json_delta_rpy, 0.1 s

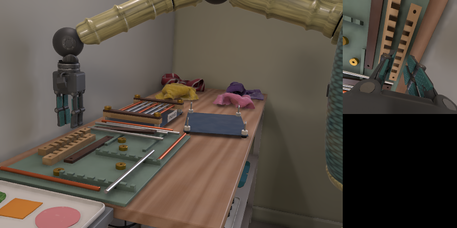R 892 114 78, 0 0 -100, 98 18 0, 32. Base. Camera 147 862 366, 46 -86 -24, -88 -48 5

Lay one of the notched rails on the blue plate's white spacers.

{"arm": {"position": {"x": 0.1, "y": 0.0, "z": -3.6}}}
